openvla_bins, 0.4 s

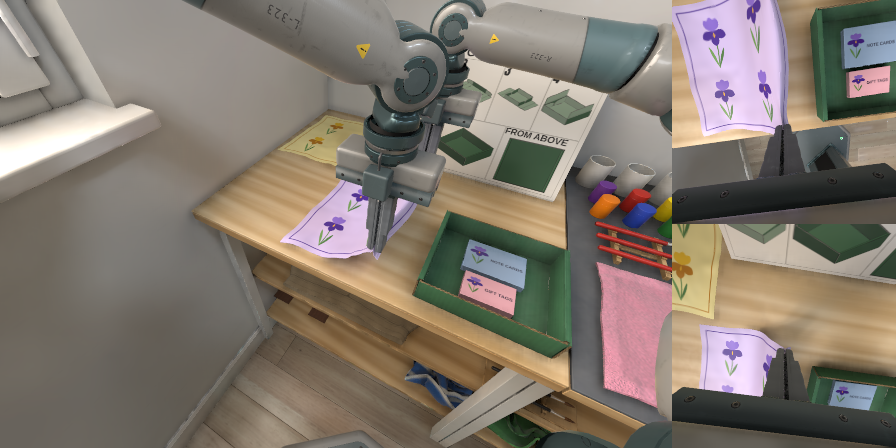R 186 -118 612, 0 71 70, 87 34 -35, 2. L 67 29 464, 0 71 70, 88 34 -35, 2. Base. Head -10 45. Camera 446, 0 -70 -71

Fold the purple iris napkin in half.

127 128 129 128 128 128 10 127 128 128 128 128 128 0 128 128 128 128 128
